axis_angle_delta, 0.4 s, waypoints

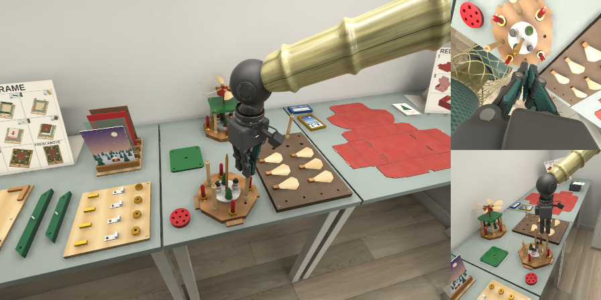R 542 32 163, 0 0 -100, 71 -70 0, 3. Camera 133 14 574, 74 13 -66, 17 -99 0

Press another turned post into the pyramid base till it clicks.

position: 0.0 -0.1 -1.4; rotation: 0.03 0.03 -1.00 0.5; gripper: 0.0
